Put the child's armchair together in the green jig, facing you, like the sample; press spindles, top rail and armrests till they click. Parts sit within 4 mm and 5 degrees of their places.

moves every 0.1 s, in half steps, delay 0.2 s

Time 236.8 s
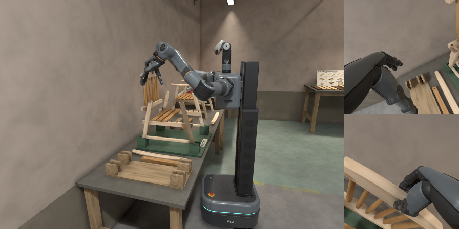C516 R453535681500600498406501533019t517527623i525562625m506563625r486563621e534542718 L467544573501600500599499484096t517513622i529394623m506393625r482393621e540548513

hold
R506492500
hold
hold
hold
R507504495
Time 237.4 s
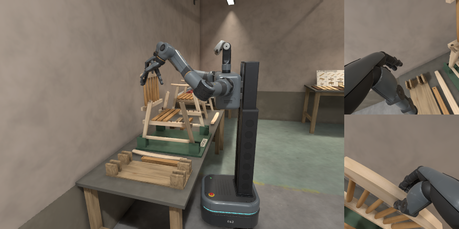C516 R453534681500600498406501533019t517527623i525562625m506563625r486563621e534542718 L467544573501600500599499484096t517513622i529394623m506393625r482393621e540548513

R512514492500500503500e507512514
R514520493e512514520
R517522496e513508522
R518522494e518504525
R518522494e513502519
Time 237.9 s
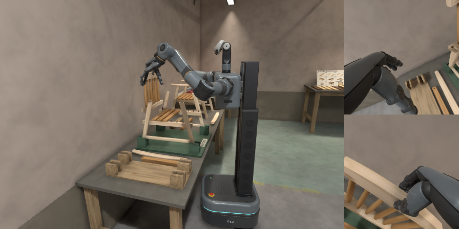C516 R454538680499600498405499533019t517527623i525562625m506563625r486563621e535544721 L467544573501600500599499484096t517513622i529394623m506393625r482393621e540548512

R516518493e508506512
R512514495
R508504496
hold
hold
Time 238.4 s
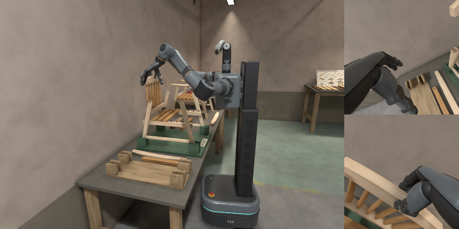C516 R458545679499600498406500533019t517527623i525562625m506563625r486563621e538546725 L467544573501600500599499484096t517513622i529394623m506393625r482393621e540548512

hold
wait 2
R503494500
R502496501
R503498503500498500500
R503500503
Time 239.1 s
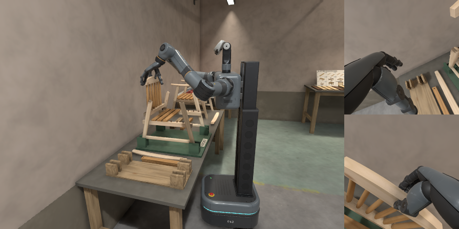C516 R458546679499600498406500533019t517527623i525562625m506563625r486562621e539547725 L467544573501600500599499484096t517513622i529394623m506393625r482393621e540548512

R503500500
R503498500500498500500
R501496498
R503496500500502500500
R504498498500506500500
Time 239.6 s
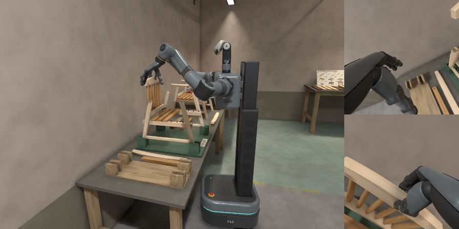C516 R458547679499600498405500531019t517527623i525562625m506562625r486562621e539548726 L467544573501600500599499484096t517513622i529394623m506393625r482393621e540548512

R503500500
R503500500500498500500
R503502500
R503504500
R503504500
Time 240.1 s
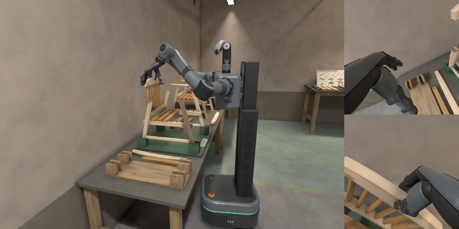C516 R458549679499600498405500532019t517527623i525562625m506563625r486562621e539548726 L467544573501600500599499484096t517513622i529394623m506393625r482393621e540548512

R504504498
R503504497
R501506498
R503506500
R503504500
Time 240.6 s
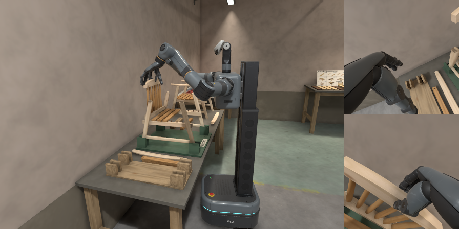C516 R458552679499600498405500532019t517527623i525562625m506563625r486562621e540550727 L467544573501600500599499484096t517513622i529394623m506393625r482393621e540548512

R503498500
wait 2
R503498500t503526491i499484494m500492496r500496499
Rt499500500i500499500m500499500r500499500
Rt500499500i500501500m500501500r500501500
Rt500499500i500502500m500502500r500502500
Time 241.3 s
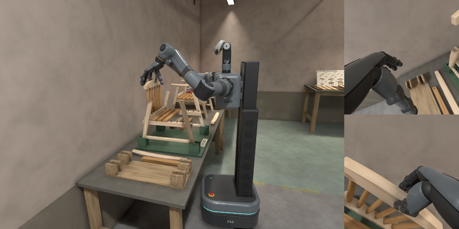C516 R458554679499600498405500532020t517526623i525562625m506563625r486563621e540551727 L467544573501600500599499484096t517513622i529394623m506393625r482393621e540548512

Rt500500499i500502500m500502500r500503500
Rt500499500i500502500m500503500r500503500
Rt500494499i501508499m500508499r499508500
Rt500491500i501514499m500512499r499512500
Ri501511499
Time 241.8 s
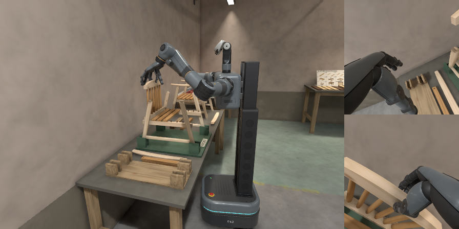C516 R459553679499600498405500532026t516523623i525566626m506566625r486566621e540551727 L467544573501600500599499484096t517513622i529394623m506393625r482393621e540548512

Rt500496500
Ri500501500
hold
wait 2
R500490500
R500472500
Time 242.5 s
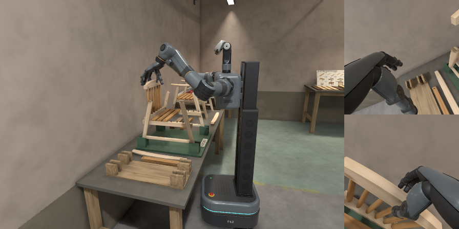C516 R459553679499600498405500532046t516515623i526578625m506578624r485577622e540551727 L468544573501600500599499484096t517513622i529394623m506393625r482393621e540548512

R500454500
R500446500
R499452507500498500500
R493464518500494500500
R486476532503488500500
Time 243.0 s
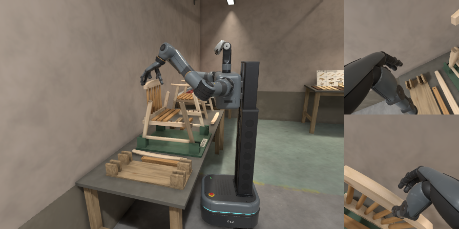C516 R458544679499600498405500532046t516515623i526578625m506578624r485577622e538547725 L468544573501600500599499484096t517513622i529394623m506393625r482393621e540548512

R481482547503484500500
R479484556502482501500
R479486553502482501500
R485490537503486500500
R494494516
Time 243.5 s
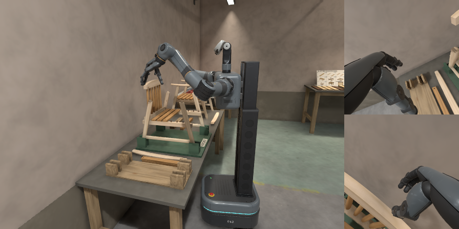C516 R454538690500600499402500519046t516515623i526578625m506578624r485577622e540544726 L467544573501600500599499484096t517513622i529394623m506393625r482393621e540548512

R500498503500498500500
hold
R500500500
B497500496
B489500483
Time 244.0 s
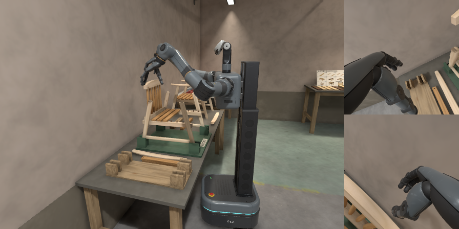C516 R453537694500600500401500514046t516515623i526578625m506578624r485577622e540543727 L468544573501600500599499484096t517513622i529394623m506393625r482393621e540548512

B477501465
R510494503 L507494504 B467502448
R515492507 L512492508 B460502438
R512496508 B457503435
R503500500 B457503437
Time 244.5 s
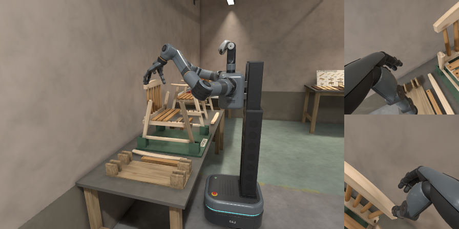C516 R472537709501600500403501526046t516515623i526578625m506578624r485577622e558543731 L472544587501600500596499473096t517513622i529394623m506393625r482393621e539548518

B462502445
B471501460
R493502496 B482501475
R491504498 L493504499
R488504498 L491504498
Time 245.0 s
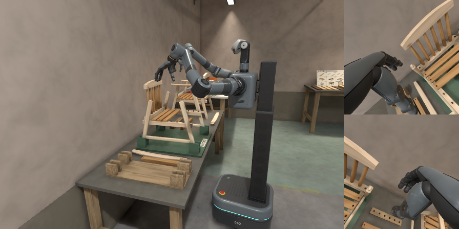C516 R513536730500600500411500545046t516515623i526578625m506578624r485577622e603543735 L489544611500600500589500454096t517513622i529394623m506393625r482393621e537548530

hold
hold
hold
hold
hold
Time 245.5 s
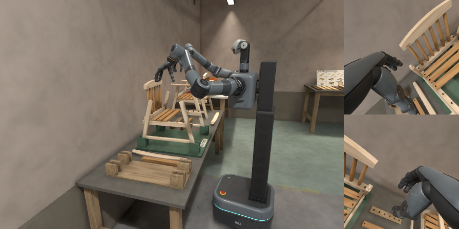C516 R512537730500600500411500545046t516515623i526578625m506578624r485577622e606543734 L488544611501600500589499454096t517513622i529394623m506393625r482393621e538548531

hold
hold
hold
R506520508
R508546515
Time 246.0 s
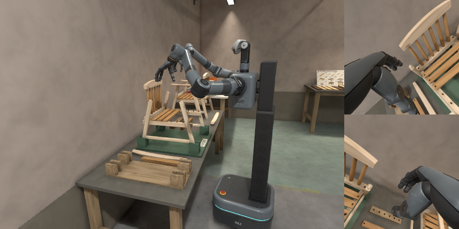C516 R512537730500600500411500545046t516515623i526578625m506578624r485577622e606543734 L488544611501600500589499454096t517513622i529394623m506393625r482393621e538548531

R511570525500498500500
R513586532
R516596534
R517598535500498500500
R517600535
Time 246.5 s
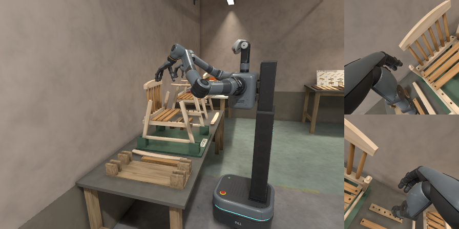C516 R515553736500600500410500544046t516515623i526578625m506578624r485577622e612551738 L488544611501600500589499453096t517513622i529394623m506393625r482393621e538548531

R517602535e551542514
R516602534500498500500e551536511
R516602534
R517602535500498500500
R517604535
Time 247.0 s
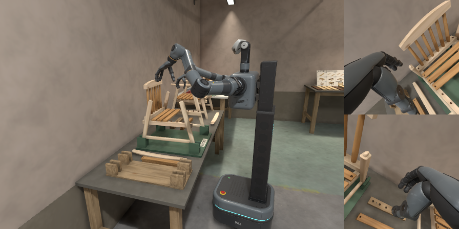C516 R520581746500600500410500543046t516515623i526578625m506578624r485577622e626564743 L488544611501600500589499453096t517513622i529394623m506393625r482393621e538548531

R516602537500498500500
R517602535
R517604535
R517602535500498500500
R517602535e519528493
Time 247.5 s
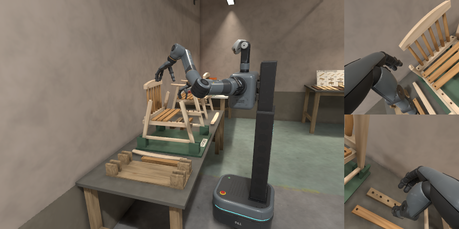C516 R524609755500600499409500541046t516515623i526578625m506578624r485577622e636574742 L488544611501600500589499453096t517513622i529394623m506393625r482393621e538548531

R517602535e515526492
R517604535503498500500e511528491
R517602535
R517602535500498500500
R516600534
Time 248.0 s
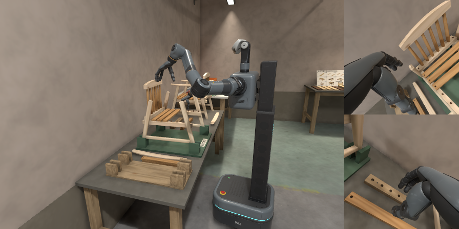C516 R529637765501600500408501540046t516515623i526578625m506578624r485577622e640582740 L488544611501600500589499454096t517513622i529394623m506393625r482393621e538548531

R516600534
R517596533502498501500
R514582527
R510562522
R505532512
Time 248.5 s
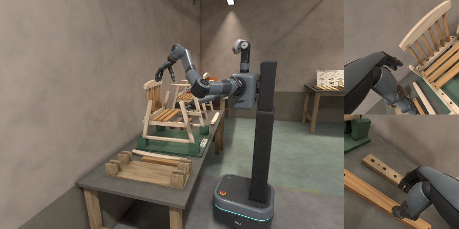C516 R534664774501600499407501538046t516515623i526578625m506578624r485577622e638591736 L488544611501600500589499454096t517513622i529394623m506393625r482393621e538548531

R502510504
hold
hold
hold
hold
R499500502
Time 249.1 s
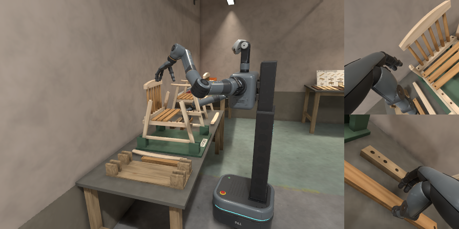C516 R535670776500600500407500538046t516515623i526578625m506578624r485577622e636594734 L488544611501600500589499454096t517513622i529394623m506393625r482393621e538548531

hold
hold
R500500500
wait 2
R502518501
R502534501
R503542500498498499500
R500536500
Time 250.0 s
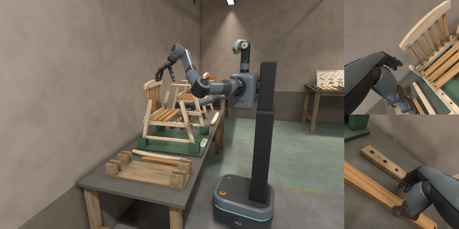C516 R534671776500600500407500538046t516515623i526578625m506578624r485577622e635594733 L488544611501600500589499454096t517513622i529394623m506393625r482393621e538548531

R500522500
hold
hold
hold
Rt500505500i500495500m500495500r501494499
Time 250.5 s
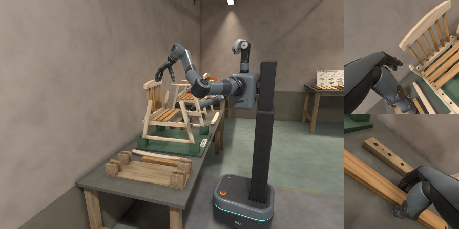C516 R535679776501600499407501537046t516515623i526578625m506578624r485577622e631596731 L488544611501600500589499454096t517513622i529394623m506393625r482393621e538548531

hold
Rt500505500i500495500
Rt500504500i500495500m500495500r500495500
Ri500495500r500496500
Rt500500501i500495500m500495500r500496500
Ri500499500m500501500r500501500
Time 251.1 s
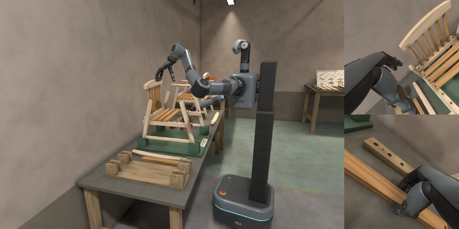C516 R535679776501600499407501537035t516520623i526572625m506572624r485571621e631596731 L488544611501600500589499454096t517513622i529394623m506393625r482393621e538548531

Rt501507499i500498499m500500499r500499500
Rt502515497i500496499m500498499r500499500
Rt502517496i499493498m500496499
R500486500t501515497i499492498r500498499
R500464500t501515497i499490498m500494499r500497499
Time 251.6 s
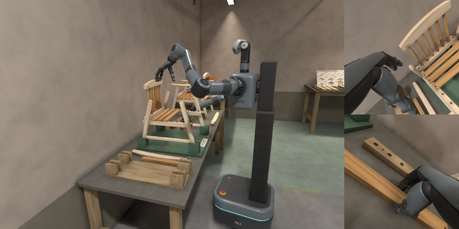C516 R535679776501600499407501537032t517521624i526570625m506570624r485570621e631596731 L488544611501600500589499454096t517513622i529394623m506393625r482393621e538548531

R498438499
R500416494m500495499r500498500
R500402487e536460528
R501396477e536456528
R502396467e531460526
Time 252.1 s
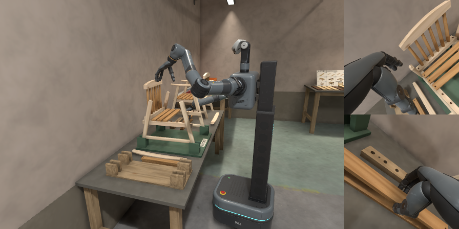C516 R534667776501600499407501537031t517522624i526569625m506569624r485569621e636593734 L488544611501600500589499454096t517513622i529394623m506393625r482393621e538548531

R501398459
R499400452498498499500
R498404446
R498406441
R497410435498498499500
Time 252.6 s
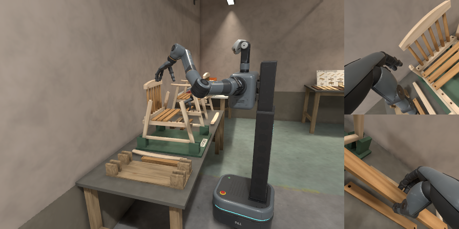C516 R535640767501600499407501537031t517522624i526569625m506569624r485569621e645582740 L488544611501600500589499453096t517513622i529394623m506393625r482393621e538548531

R494416430
R489424423500496500500
R483438415e479488503
R477452407498498499500e466494500
R472466400498498499500
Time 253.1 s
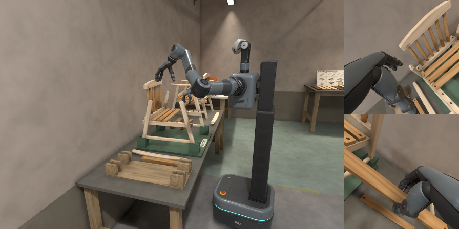C516 R533617749501600499407501535031t517522624i526569625m506569624r485569621e646576743 L488544611501600500589499454096t517513622i529394623m506393625r482393621e538548531

R469476398
R469482398500498500500
R468486395
R470490396497498500500
R470494393
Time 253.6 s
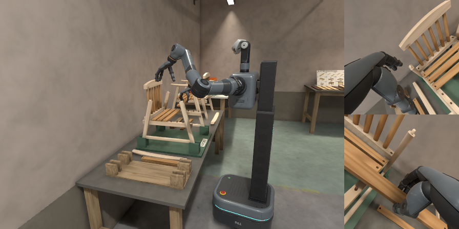C516 R525608722501600500406501534031t517522624i526569625m506569624r485569621e634577741 L488544611501600500589499454096t517513622i529394623m506393625r482393621e538548531

R470496393500498500500
R471500395t500516496r500497499e429506466
R473506393
R473514396
R473522399499498502500
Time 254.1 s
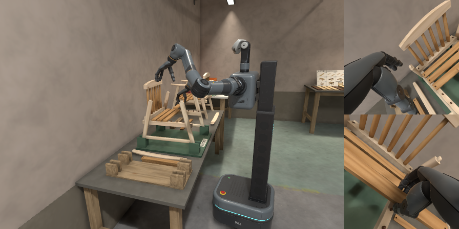C516 R517607694501600500406501533031t517522623i526569625m506569624r485569621e615581733 L488544611501600500589499454096t517513622i529394623m506393625r482393621e538548531

R472530403
R474532416500498500500
R477534434
R484524457
R493512481
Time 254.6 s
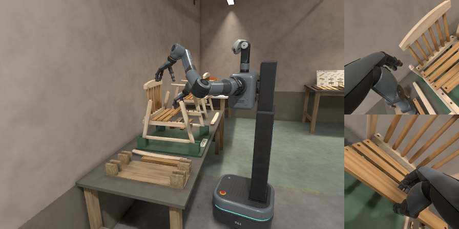C516 R510613667501600500405501532031t516522623i526569625m506569624r485569621e599585719 L488544611501600500589499454096t517513622i529394623m506393625r482393621e538548531

hold
hold
hold
hold
R503506500500502503500e503498505
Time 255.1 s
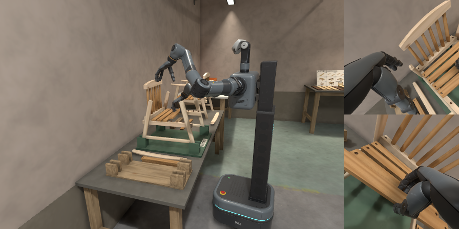C516 R507616662501600500405501531031t516522623i526569625m506569624r485569621e596586715 L488544611501600500589499453096t517513622i529394623m506393625r482393621e538548531

R503514500502502504500
R503520500502502504500
R500520500
R500514500
hold
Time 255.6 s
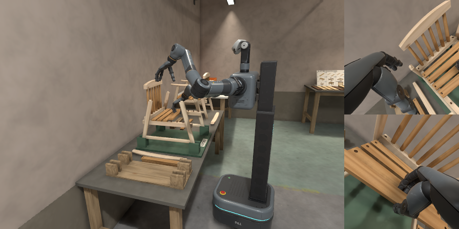C516 R508619662499600501405498533031t516522623i526569625m506569624r485569621e597587716 L488544611501600500589499453096t517513622i529394623m506393625r482393621e538548531

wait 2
Rt501512498i500494499m500497499r500499500
Rt500504500i500498500m500499500
Rt500499500i500501500m500501500r500501500
Rt500499500i500501500m500502500r500501500
Rt500499500i500502500m500503500r500503500
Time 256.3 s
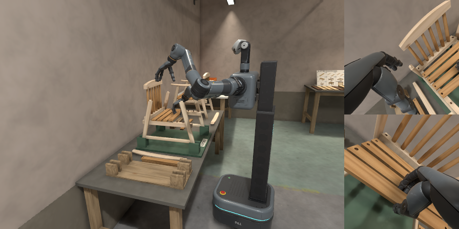C516 R508621661498600501406498533032t516521624i526569625m506569624r485569621e597588716 L488544611501600500589499454096t517513622i529394623m506393625r482393621e538548531

Rt500499500i500503500m500504501r500503500
Rt500495500i501508500m500508501r499507500
Rt501496500i501509500m500510501
Rt501498500i501510500m500511501
Ri501509500m500510501r500502500
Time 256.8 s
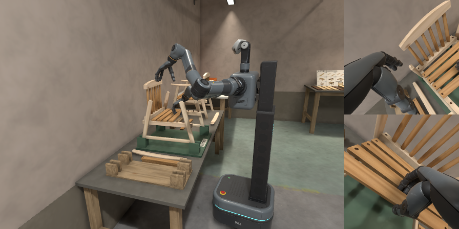C516 R508621661498600501406498533036t516518624i526571625m506571624r485573621e597588716 L488544611501600500589499454096t517513622i529394623m506393625r482393621e538548531

Ri501509500m500510501
Ri501509500m500510501
Rm500510501
Ri501509501m500511502
R493498505i501509501
R494484508m500511502
R494470516i501509501m500510501
